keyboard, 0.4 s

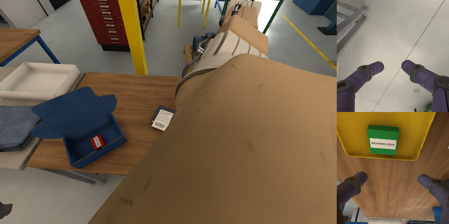R 130 583 618, -48 88 3, -5 0 -100, 71, tips 0 -44 146, 0 44 146. L -445 455 -40, -24 97 -9, 34 0 -94, 24, tips 0 20 146, 0 -20 146. Base. Head -68 55. Camera 672, 0 82 57, 100 0 0

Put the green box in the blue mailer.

R> d16 f6 w13 e2 j1
